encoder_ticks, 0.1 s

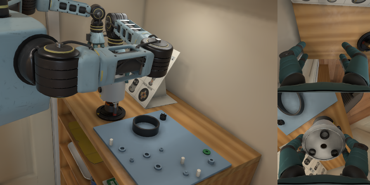R joints 88 16 -83 87 -92 97 117, 469 -8 173, 0 0 -100, -70 72 0, 92, tips 19 -54 131, 19 54 132, -19 55 132, -19 -54 132. L joints 105 34 -112 68 -73 82 -77, 584 234 160, 0 0 -100, -31 -95 1, 91, tips 18 53 131, 19 -54 131, -19 -53 131, -19 53 131. Torso joints 758. Base. Camera -208 -672 577, 71 55 -44, 65 -75 10
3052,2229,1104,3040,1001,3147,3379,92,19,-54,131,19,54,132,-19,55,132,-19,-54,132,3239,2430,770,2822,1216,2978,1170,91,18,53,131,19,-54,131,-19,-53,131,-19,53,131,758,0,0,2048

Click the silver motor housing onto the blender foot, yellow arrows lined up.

3025,2237,1084,3051,975,3114,3380,77,18,-19,130,21,1,124,-17,2,125,-17,-2,125,3239,2430,770,2821,1216,2978,1170,91,18,53,131,19,-54,131,-19,-53,132,-19,53,132,758,0,0,2048
